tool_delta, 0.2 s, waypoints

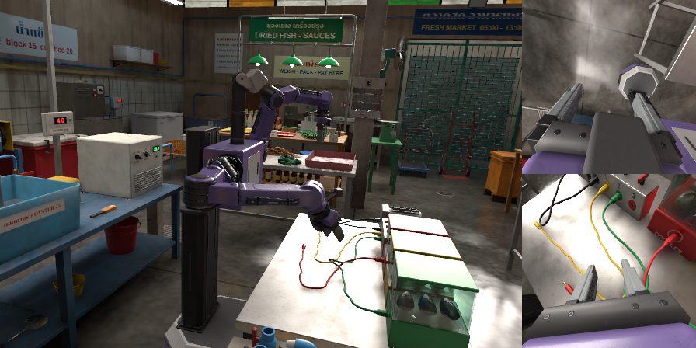R 270 465 1163, 49 76 42, 65 0 -76, 44. L 328 245 1936, 0 100 0, -25 0 -97, 94. Base. Camera 1357, 1 22 97, 100 -5 0

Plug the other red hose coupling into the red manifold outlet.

R493474494518499480500 L500500500 B500500500
